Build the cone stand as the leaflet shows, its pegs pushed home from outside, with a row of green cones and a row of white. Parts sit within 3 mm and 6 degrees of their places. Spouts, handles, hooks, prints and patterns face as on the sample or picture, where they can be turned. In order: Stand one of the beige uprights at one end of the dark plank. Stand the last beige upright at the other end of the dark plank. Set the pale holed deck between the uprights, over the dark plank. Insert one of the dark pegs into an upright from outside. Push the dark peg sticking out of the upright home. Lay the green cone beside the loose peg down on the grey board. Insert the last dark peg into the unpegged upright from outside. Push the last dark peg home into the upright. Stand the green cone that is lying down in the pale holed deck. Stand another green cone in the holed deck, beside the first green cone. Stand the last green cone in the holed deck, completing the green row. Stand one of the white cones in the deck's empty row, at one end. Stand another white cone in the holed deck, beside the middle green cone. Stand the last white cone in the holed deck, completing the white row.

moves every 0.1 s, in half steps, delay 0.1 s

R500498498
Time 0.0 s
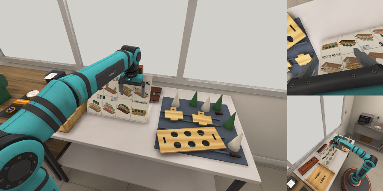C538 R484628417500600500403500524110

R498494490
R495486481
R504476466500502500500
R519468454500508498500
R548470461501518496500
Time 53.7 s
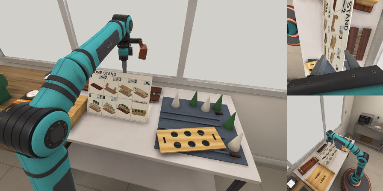C538 R475601438499600501493499600056

R625518407
R623524407
R621528407
R619536409
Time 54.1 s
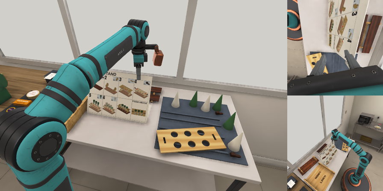C538 R495604424499600500492500600056

R619542411
R617550413
R615558415
R611566416
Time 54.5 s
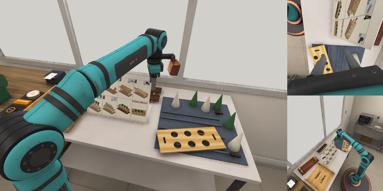C538 R515611410499600500492499600056

R609574418
R604582422
R600588423
R596596427
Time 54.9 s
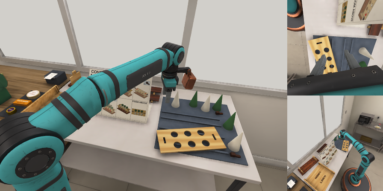C538 R529622399499600500492499600056

R592600429
R590604431
R587606432
R585606432
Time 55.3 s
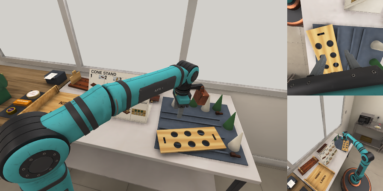C538 R546639387499600500492500600056

R583604434
R577598440
R566590447
R545572463
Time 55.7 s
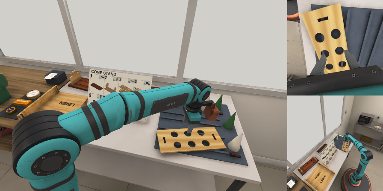C538 R558655378499600500492500600056

R526554478
R509530489
R502514496
hold
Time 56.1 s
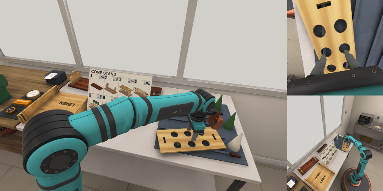C538 R562662375500600500492500600056

hold
hold
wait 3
R494498500
hold
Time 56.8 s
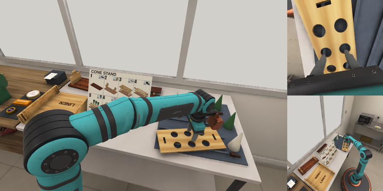C538 R562663375500600500492500600056

hold
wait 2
R498508500
R496520500
R498534500
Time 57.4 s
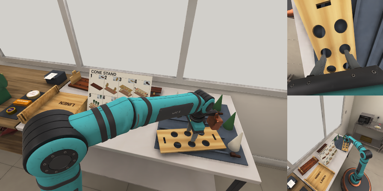C538 R561663375500600500492500600056

R498538500
R498536500
R498530500
hold
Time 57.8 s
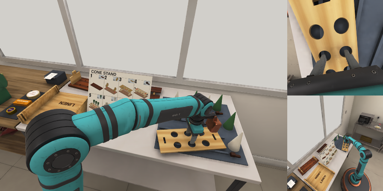C538 R561669376500600500492500600056

hold
R498500498
R498498498500500498465
hold
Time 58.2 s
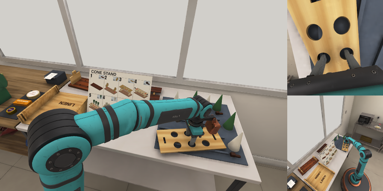C538 R561671376500600500492500600056

hold
hold
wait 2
R498482500
R496464502
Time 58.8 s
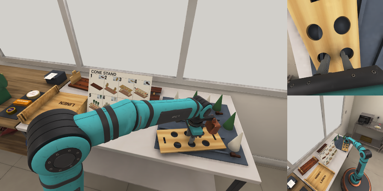C538 R561671376500600500492500600034

R483432511
R466404523500502500500
R447384536
R434372547
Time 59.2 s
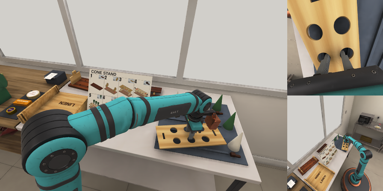C538 R558660379500600500493500600034

R426370553500504500500
R424370557
R420372559500506500500
R421372560502508502500
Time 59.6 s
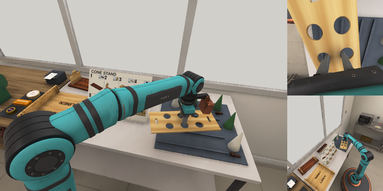C538 R548643386501600500495500600034

R417376562502508502500
R413380565502508502500
R408386568500508500500
R403394572500508500500
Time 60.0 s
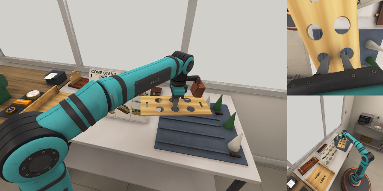C538 R536625396500600500499500600034

R398404577500508500500
R393416581500508500500
R387426584500508500500
R382434587500508500500
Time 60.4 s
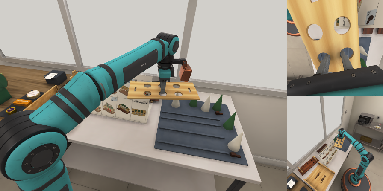C538 R521610408501600500503500600034

R380442591502508500500
R379448592502508502500
R378456594502508502500
R377462595500510502500
